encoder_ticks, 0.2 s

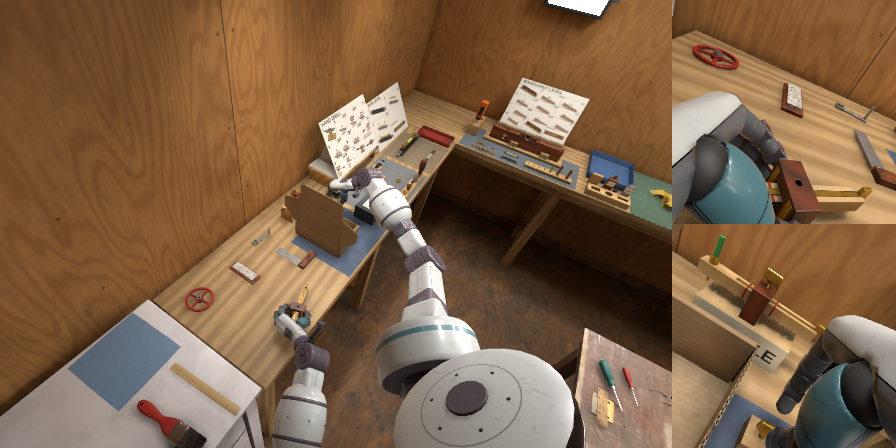R joints -16 53 77 64 71 -66 -30, 193 -1077 82, 8 -4 -100, 81 -58 9, 6, tips 21 39 153, 24 77 155, 9 55 93. L joints 64 -6 -91 100 1 -52 115, 356 -529 32, -26 -79 -55, -95 30 0, 50, tips 22 -22 153, 29 -92 154, 6 -92 154. Torso joints 484. Base. Camera 370 128 1191, -11 -69 -72, -99 5 11
1863,2649,2923,2781,2853,1302,1707,6,21,39,153,24,77,155,9,55,93,2774,1981,1015,3191,2054,1460,3361,50,22,-22,153,29,-92,154,6,-92,154,484,0,0,2048

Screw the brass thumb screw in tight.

1878,2651,2904,2760,2855,1319,1692,6,21,40,153,24,77,155,9,54,92,2775,1981,1015,3190,2056,1460,3361,35,24,-56,145,30,-71,150,6,-78,150,484,0,0,2048
